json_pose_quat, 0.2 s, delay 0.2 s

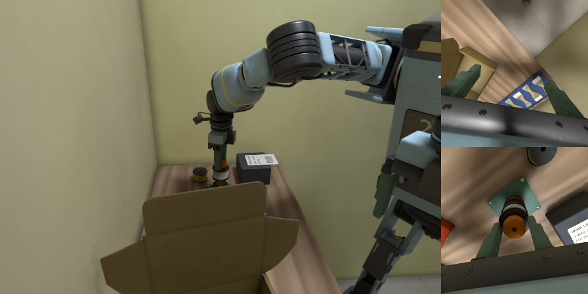R 340 -528 138, 0 -1 -100, -80 -60 0, 45. L 429 51 336, 0 1 -100, 0 100 1, 110. Camera 813 119 602, -53 -72 -45, -81 59 1
{"right": {"position": [0.340, -0.528, 0.138], "rotation": [0.002, 0.894, -0.447, 0.002], "gripper": 0.045}, "left": {"position": [0.429, 0.051, 0.336], "rotation": [0.000, -0.001, 1.000, 0.005], "gripper": 0.110}}

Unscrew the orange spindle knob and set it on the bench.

{"right": {"position": [0.341, -0.529, 0.138], "rotation": [0.001, 0.925, -0.379, 0.002], "gripper": 0.025}}
